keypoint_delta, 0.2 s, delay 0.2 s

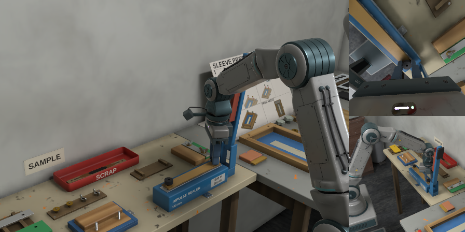R 141 647 1173, 0 100 0, -14 0 99, 23. Camera 727, 1 40 92, 100 -3 0

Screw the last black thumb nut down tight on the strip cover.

R501501500516499495483499506
